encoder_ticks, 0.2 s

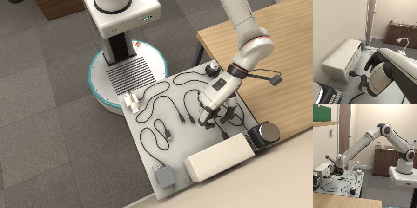R joints -26 47 84 146 -72 5, 750 123 860, 49 -5 -87, -11 -99 -1, 8, tips 25 46 155, 25 88 157, 9 62 105, -14 57 94, -30 55 85. Torso joints 516. Base. Camera 828 -164 1537, -34 17 -92, 45 89 0
1757,2581,3007,3708,1224,2103,8,25,46,155,25,88,157,9,62,105,-14,57,94,-30,55,85,516,0,0,2048

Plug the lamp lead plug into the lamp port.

1764,2513,3116,3682,1257,2109,8,25,46,155,25,87,156,9,62,106,-14,58,93,-30,56,84,516,0,0,2048
